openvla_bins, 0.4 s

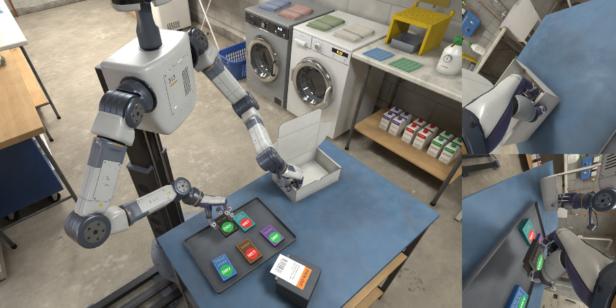R -25 256 1169, 41 90 13, 81 -43 40, 35, tips 15 11 124, 15 78 125, 7 44 63, -10 41 56, -22 41 51. L 252 143 1292, 4 68 73, -98 18 -11, 7, tips 16 -35 124, 21 -58 125, 4 -54 125, -13 -56 121, -28 -53 109. Base. Camera 1860, -5 -73 -68

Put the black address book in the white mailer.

142 112 122 128 122 122 54 128 128 128 128 128 128 128 129 128 127 129 128 128 128 128 105 111 148 133 189 186 0 128 123 126 128 133 126 128 131 127 128 129 127 128 128 128 128 128 128
